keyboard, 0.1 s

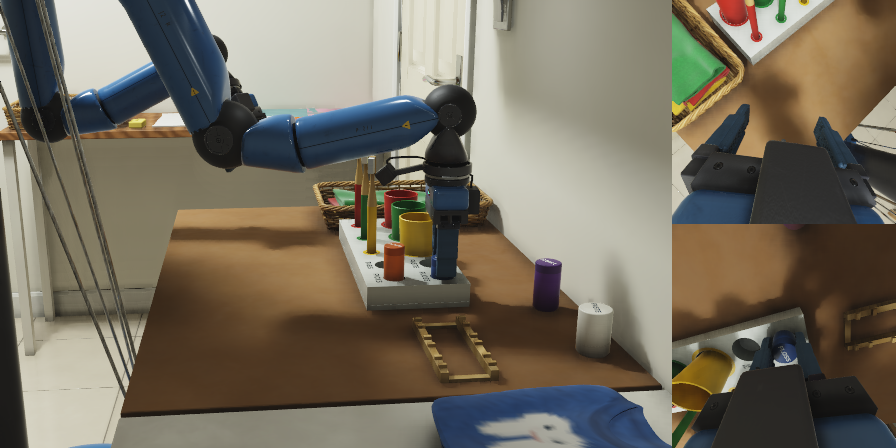R 159 391 1171, 0 100 0, 2 0 -100, 33. L -152 306 1517, 40 82 -41, -71 0 -70, 94. Base. Camera 447, 0 27 96, 100 0 0

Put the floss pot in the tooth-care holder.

R> f3 x8
